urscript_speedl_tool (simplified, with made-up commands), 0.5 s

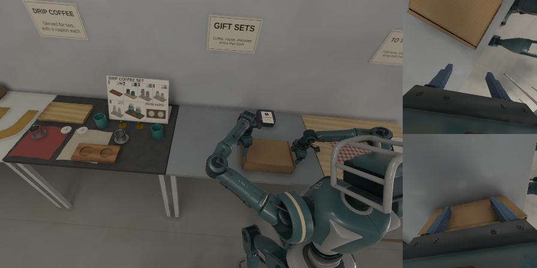R 621 1013 724, -8 100 0, -7 0 -100, 90. L 268 875 674, 3 99 -14, 21 -15 -97, 77. Base. Camera 1058, 4 75 66, 100 -5 0

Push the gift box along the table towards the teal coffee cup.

right: speedl(in_tool([-0.133, 0.000, 0.011, 0.00, 0.00, 0.00]), a=5)
right: rq_move(46)
left: speedl(in_tool([0.000, 0.000, 0.000, 0.00, 0.00, 0.00]), a=5)
left: rq_move(76)
set_base([0.000, 0.000, 0.000])
